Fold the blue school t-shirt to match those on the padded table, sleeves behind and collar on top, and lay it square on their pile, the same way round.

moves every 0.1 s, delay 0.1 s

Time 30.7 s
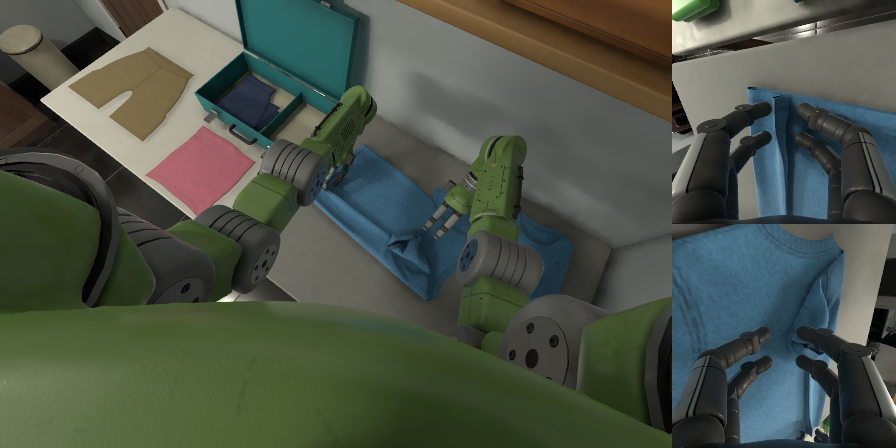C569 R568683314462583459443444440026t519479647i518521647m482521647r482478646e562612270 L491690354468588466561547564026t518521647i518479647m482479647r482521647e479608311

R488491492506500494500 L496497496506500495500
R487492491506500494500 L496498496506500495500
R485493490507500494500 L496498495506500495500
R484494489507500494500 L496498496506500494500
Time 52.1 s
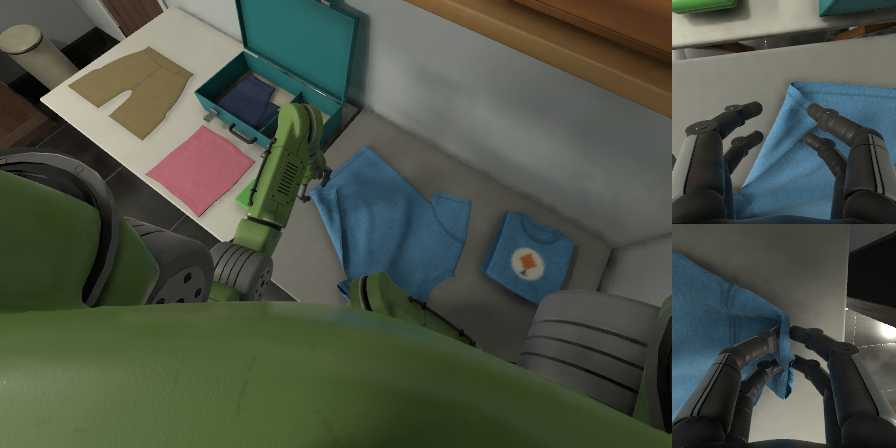C569 R515687260501600500431500428000t519497647i518512647m482513647r482496647e578630217 L480674342500600500569500572046t518531647i518469647m482469647r482531647e456618269

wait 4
R500502499
R500504499
R501505500
R501506501
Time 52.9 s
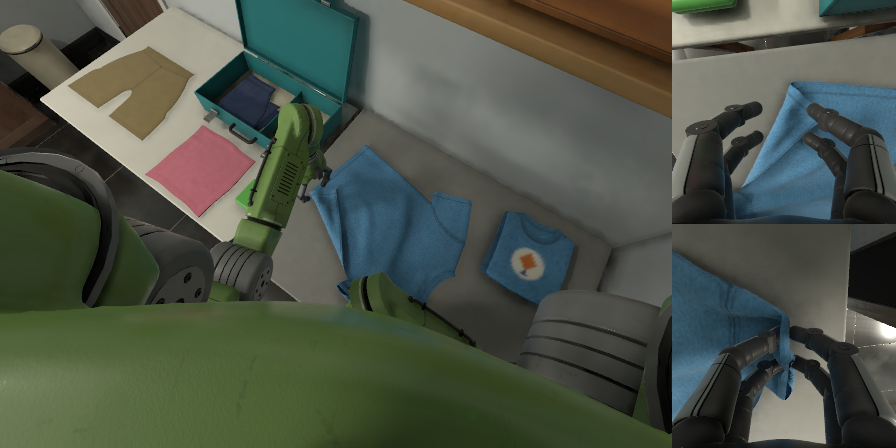C569 R515688260500600499431500428000t519497647i518512647m482513647r482496647e578630217 L480674342500600500569500572046t518531647i518469647m482469647r482531647e456618269

R501506501
R501507501
R501507500
R501506500
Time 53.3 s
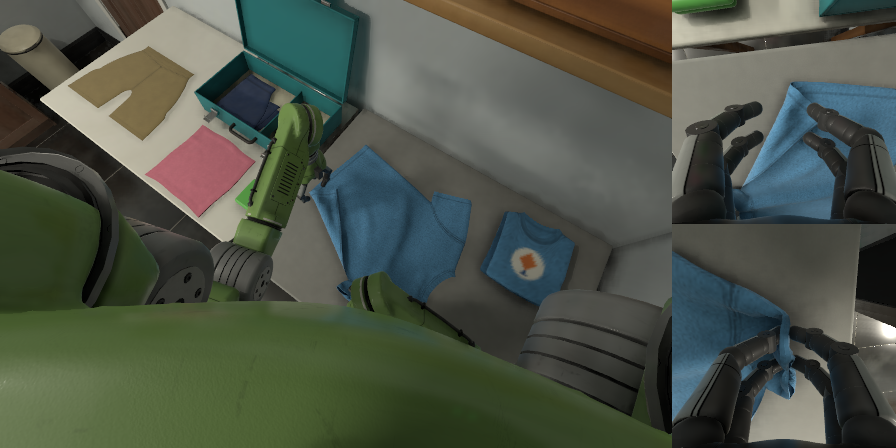C569 R516691261501600499431500428000t519497647i518512647m482513647r482496647e578630216 L480674342500600500569500572046t518531647i518469647m482469647r482531647e456618269

R500505500
R500505500
hold
hold
